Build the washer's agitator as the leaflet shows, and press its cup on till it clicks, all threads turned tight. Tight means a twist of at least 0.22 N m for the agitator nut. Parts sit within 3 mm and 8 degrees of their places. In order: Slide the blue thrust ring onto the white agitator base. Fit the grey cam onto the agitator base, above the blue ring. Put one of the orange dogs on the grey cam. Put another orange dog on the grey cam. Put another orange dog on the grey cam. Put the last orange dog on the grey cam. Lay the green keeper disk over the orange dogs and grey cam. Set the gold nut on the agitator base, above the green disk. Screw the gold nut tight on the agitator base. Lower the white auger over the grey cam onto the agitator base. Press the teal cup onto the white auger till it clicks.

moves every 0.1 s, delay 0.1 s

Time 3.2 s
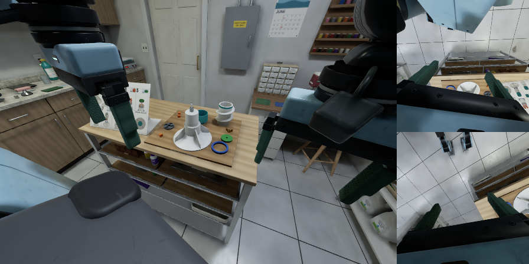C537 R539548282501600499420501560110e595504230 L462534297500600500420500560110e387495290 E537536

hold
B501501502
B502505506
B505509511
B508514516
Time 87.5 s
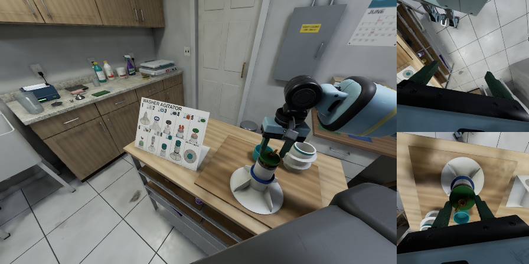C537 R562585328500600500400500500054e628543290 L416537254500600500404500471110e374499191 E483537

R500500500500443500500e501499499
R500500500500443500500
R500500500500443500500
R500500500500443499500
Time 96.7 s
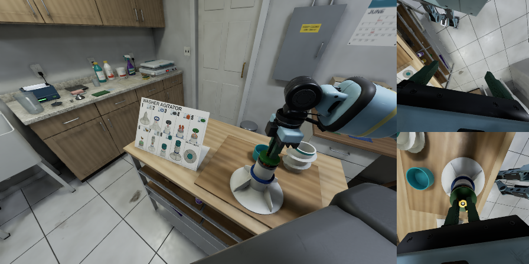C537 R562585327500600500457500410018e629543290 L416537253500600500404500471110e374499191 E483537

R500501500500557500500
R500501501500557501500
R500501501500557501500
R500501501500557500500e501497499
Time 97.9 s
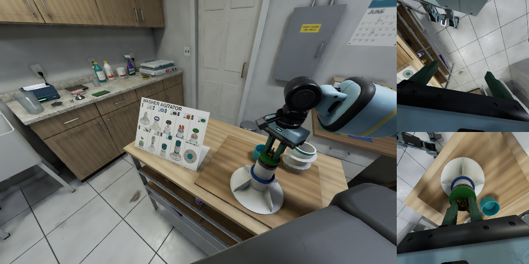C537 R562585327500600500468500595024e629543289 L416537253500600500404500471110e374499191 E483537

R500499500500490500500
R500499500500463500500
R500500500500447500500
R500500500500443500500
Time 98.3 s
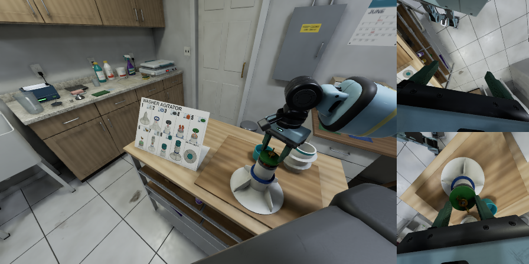C537 R562585327500600500424500565054e629543289 L416537253500600500404500471110e374499191 E483537

R500500500501443499500
R500500500501443499500e500499500
R500500500500443500500
R500500500500443500500
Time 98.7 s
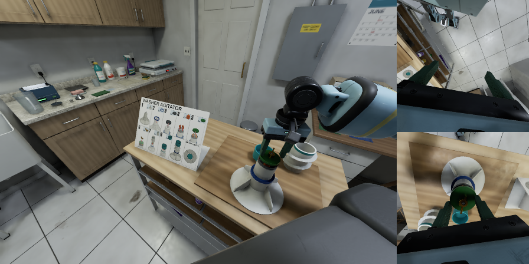C537 R562585328500600500401500485054e629543289 L416537253500600500404500471110e374499191 E483537

R500500500500443499500
R500500500500443499500e499498501
R500500500500443500500
R500500500500443500500
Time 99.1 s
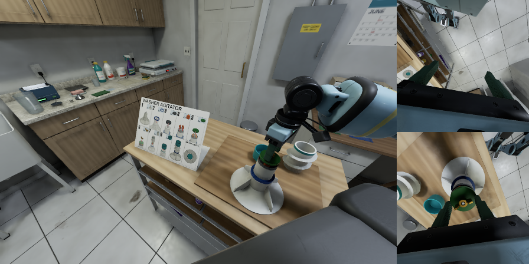C537 R562585327500600500446500416054e629543289 L416537253500600500404500471110e374499191 E483537

R500500500500443499496
R500500500500443499500
R500500500500446500465
R500500500500465500500e499498500
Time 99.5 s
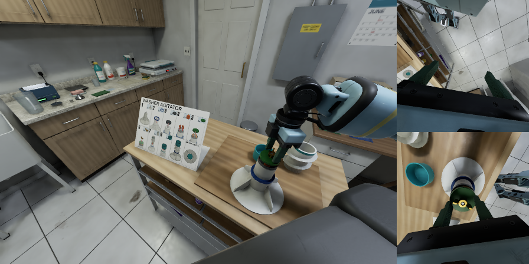C537 R562585327500600500523500403029e629544289 L416537253500600500404500471110e374499191 E483537

R500500500500487500500
hold
R500500500500502500500
R500500500500521500500
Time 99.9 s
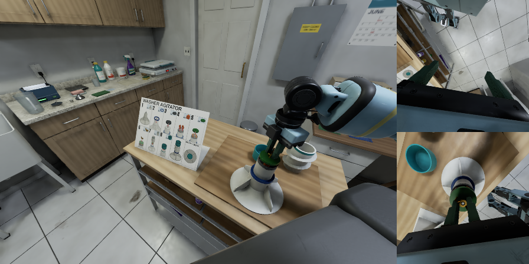C537 R562585328500600500523500403019e629544290 L416537254500600500404500471110e374499191 E483537

R500500500500544500495
R500500500500555500500
R500501500500557500500
R500501500500557500500e501497499
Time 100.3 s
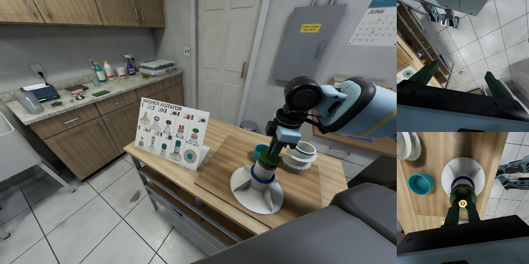C537 R562585328500600500446500416019e629544290 L416537254500600500404500471110e374499191 E483537

R500501500500557501500
R500501500500557501500
R500501500500557500500
R500501500500557500500
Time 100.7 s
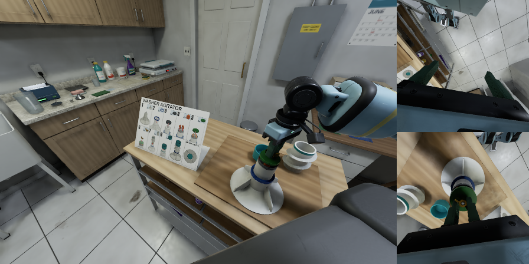C537 R562585327500600500403500475019e629543290 L416537253500600500404500471110e374499191 E483537

R500501501500557501500
R500501501500557501500e500496499
R500501500500557501500
R500501500500557501500
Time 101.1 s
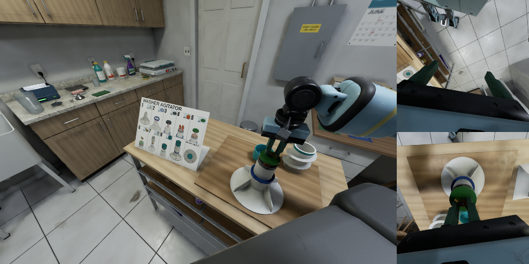C537 R562585328500600500418500557019e629543290 L416537254500600500404500471110e374499191 E483537

R500501500500557501500
R500501500500550500500
R501501500500529500500
hold
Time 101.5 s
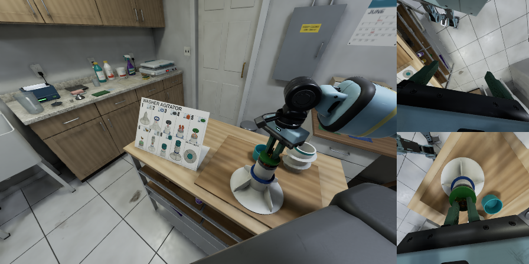C537 R562585328500600500471500596019e629543290 L416537254500600500404500471110e374499191 E483537

hold
R501501500500500500510
R501501500500500500505
R500500500500499500528
